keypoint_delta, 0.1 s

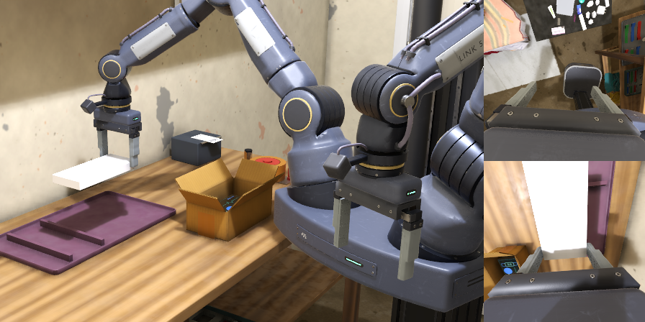R -284 524 1609, 0 100 1, -85 0 53, 84. L 188 415 877, 0 100 0, -59 0 81, 110. Base. Camera 691, 1 31 95, 100 -2 0

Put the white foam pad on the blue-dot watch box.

R548500512499500504506500499 L500500500500500500500500500 B500500500
